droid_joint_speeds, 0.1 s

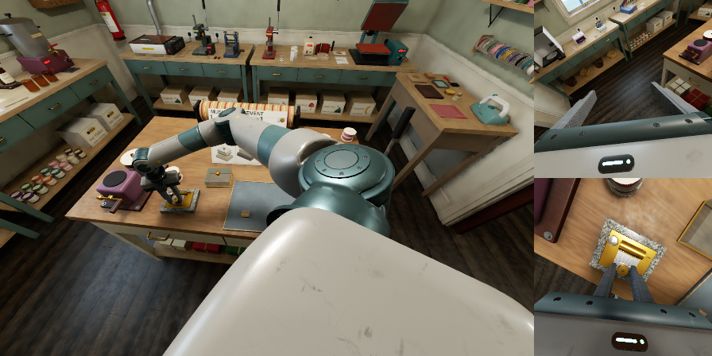R joints 69 31 -92 74 -104 73 86, 680 -224 65, 0 0 -100, -66 -75 0, 33. L joints -23 71 77 142 -96 93 24, 412 507 556, 81 4 -58, -7 -99 -16, 128. Torso joints 931. Base. Head -59 51. Camera 94 -63 770, 32 -54 -78, -86 -51 0

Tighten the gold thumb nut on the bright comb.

[0.07, -0.02, -0.13, -0.01, 0.07, -0.06, -2.03, 0.74, 0.00, 0.00, 0.00, 0.00, 0.00, 0.00, 0.00, 0.00, 0.000, 0.000, 0.000, 0.00, 0.00, 0.00]
